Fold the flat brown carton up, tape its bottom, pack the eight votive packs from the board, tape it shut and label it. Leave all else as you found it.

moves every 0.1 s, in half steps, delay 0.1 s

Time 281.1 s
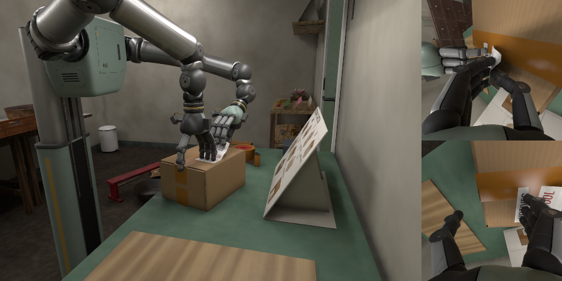C515 R484569446498600497556503583109t500436645i523563647m500563646r477563646e440460402 L503562475455562435535579551000t500506645i523497645m500493648r477497645e478494570

Lt500499500m500500501
Lt500501500i500499500m500499500r500499500
Rr500501501
Lt500502500i500498500m500499499r500498500
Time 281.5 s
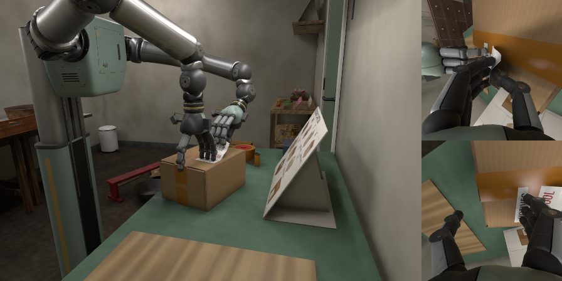C515 R484569446498600497556503583109t500436645i523563647m500563646r477563646e440460402 L503562475455562435535579551000t500507645i523497645m500492649r477496645e479494570

Li500498500m500499499r500498500
Rr500502500 Lt500506499i500494500m500495499r500494500
Lt500511499i500490501m500492499r500490501
Lt500515499i500487501m500490499r500487501
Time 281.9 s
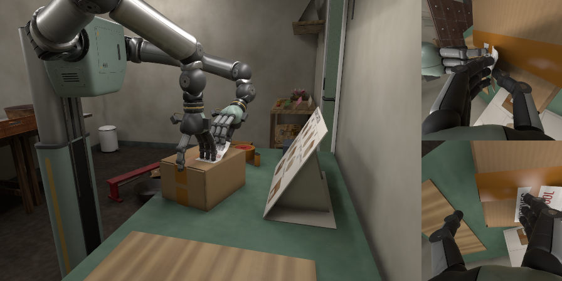C515 R484569446499600497556503583109t500435645i523563647m500563646r477563647e440460402 L503562475455562435535579551001t500509645i523494645m500490647r477494645e479494570

Lt500514499m500493500
Lt500511499r500494501
Ri500499500
Lt500503500
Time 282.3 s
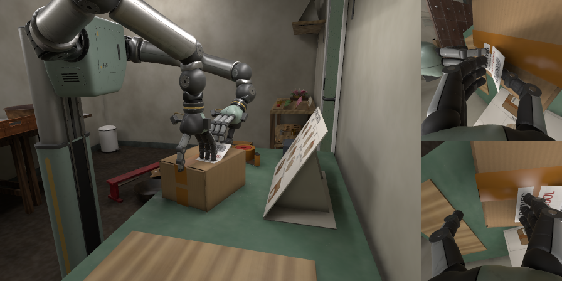C515 R484569446499600497556503583109t500435645i523564647m500563646r477563647e440460402 L503562475455562435535579551025t500524644i523482646m500482647r477482646e479494570

hold
Rr500501499 Lt500498500
Lt500497500
Lt500496500
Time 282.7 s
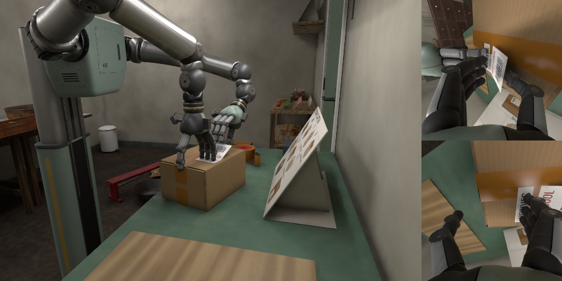C515 R484569446499600497556503583109t500435645i523563647m500563646r477563647e440460402 L503562475455561435535579550028t500527644i523482646m500481647r477481646e479494570

R496504501 Lt500495501
Lt500495501
Rm500501501 L499498506
L504498511t500497500
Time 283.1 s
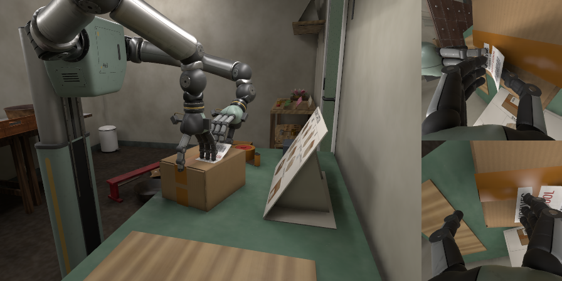C515 R484569446498600497556503582109t500435645i523563646m500562646r477563646e440460402 L503562475455562435535579551023t500523645i523482646m500481647r477481646e479494570

Rr500501501 L509498516
Rr500500501 L512496521t500497499
L514496525
Rm500496501r500497501 L512496525
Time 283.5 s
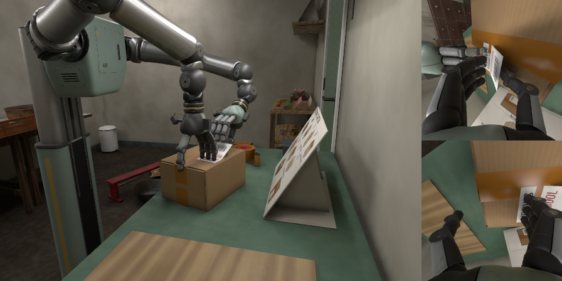C515 R484569447498600498556503582113t500435645i523565646m500567646r477566646e441460402 L505562477455561435535579550022t500521646i523482646m500481647r477481646e479493570

Rm500495501r500496501 L512496523500498498500
Ri500497501m500494501r500495501 L512496521
Rm500494501 L509498518t500499499
Rm500497501r500495501 L504498511t500500499
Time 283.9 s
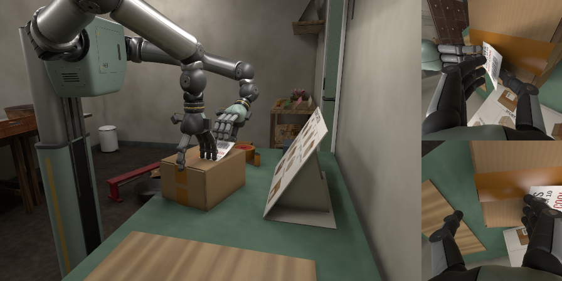C515 R484569447498600497556503583111t500435645i523563646m500564647r477565646e440460402 L508562481456562435535579551020t500520645i523482646m500481647r477481646e479492572

Ri500499500 Lt500501500
hold
Rm500497500 Lt500502500
hold
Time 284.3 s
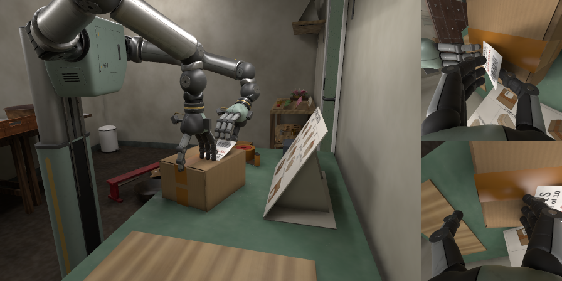C515 R484569447498600497556503583110t500435645i523562647m500563647r477563647e441460402 L509562483456562435535579551020t500519645i523482646m500481647r477481646e479492572

Ri500501500 Lt500502500
hold
hold
Rm500498501r500496501 Lt500500501
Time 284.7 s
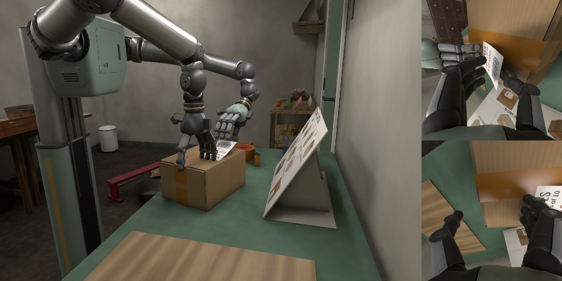C515 R484569447498600497556503583109t500435645i523563646m500562646r477563646e441460402 L509562482456562435535579551022t500521645i523482646m500481647r477481646e479492572

hold
R496500499
R496492499m500499501
R496484499 L496498501t500499500
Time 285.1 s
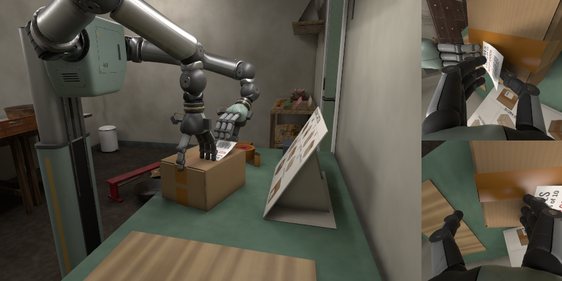C515 R484569447498600497556503583109t500435645i523563646m500562647r477563647e441460402 L509562482456562435535579551022t500521645i523482646m500481647r477481646e479492572

R498480502m500501500r500499500 L494498499
R498482502r500502499 L491498496
Rr500503499 L486498489
R498496502 L485498485
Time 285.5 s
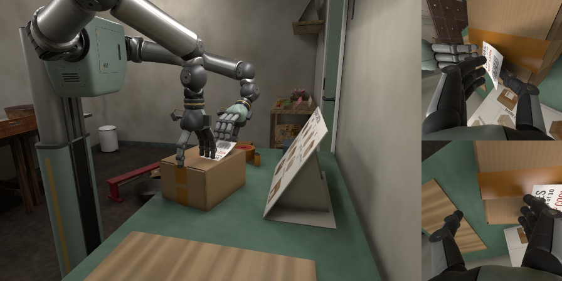C515 R484566446497600496556505582109t500435645i523563647m500562647r477560647e440459402 L508562482456562435535579551022t500521645i523482646m500481647r477481646e479492572

L485498485
L483498484t500500499
L483498482
L485498485
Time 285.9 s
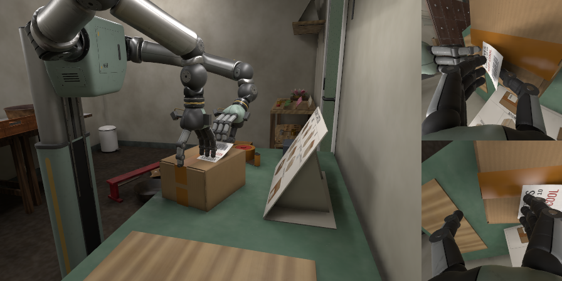C515 R484566446497600496556505582109t500435645i523563647m500562647r477563646e440459403 L505562478456562435535579551021t500521645i523482646m500481647r477481646e479493572

hold
hold
L496498501
hold
hold
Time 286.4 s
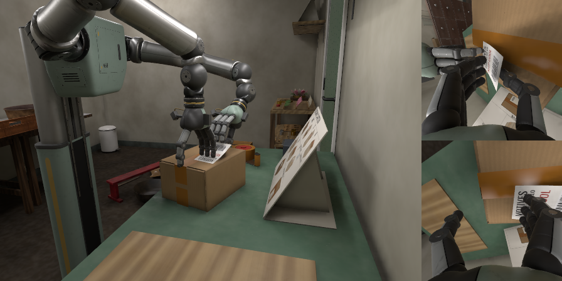C515 R484566446497600496556505582109t500435645i523563647m500562647r477563646e440459403 L504562475456562435535579551021t500521644i523482646m500481647r477481646e479494571

L497498504
R497498506
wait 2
Lt500500501
hold
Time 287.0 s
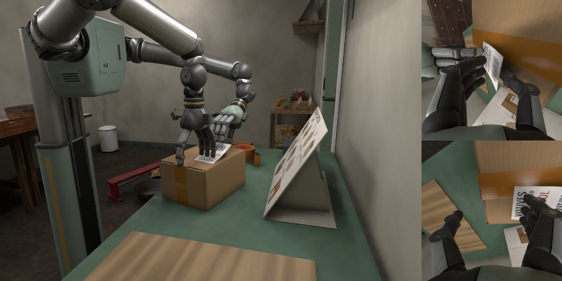C515 R484566447497600496556505582109t500435645i523563647m500562647r477563646e440459403 L504562475456562435535579551021t500521644i523482646m500481647r477481646e479494571

hold
hold
hold
R496504499
